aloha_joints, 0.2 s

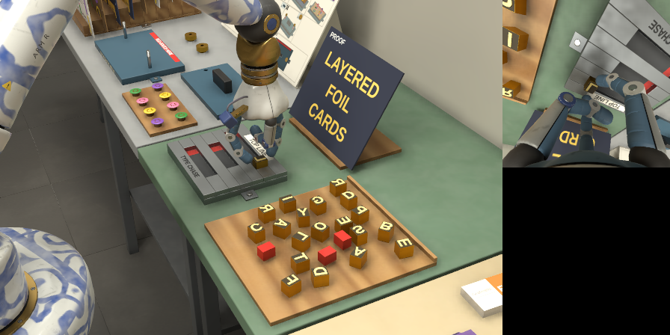R joints -6 44 -14 85 13 52 -77, 595 -26 37, 0 0 -100, 42 91 0, 36, tips 0 29 103, 22 13 147, -21 13 147. Torso joints 539. Base. Camera -188 -708 689, 62 56 -54, 65 -76 -4
[-0.111, 0.772, -0.246, 1.480, 0.221, 0.914, -1.341, 0.26, 0.000, 0.029, 0.103, 0.022, 0.013, 0.147, -0.021, 0.013, 0.147, 0.539, 0.000, 0.000, 0.000]

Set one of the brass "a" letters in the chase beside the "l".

[-0.112, 0.741, -0.258, 1.490, 0.221, 0.937, -1.311, 0.26, 0.000, 0.029, 0.102, 0.022, 0.013, 0.147, -0.022, 0.013, 0.147, 0.539, 0.000, 0.000, 0.000]
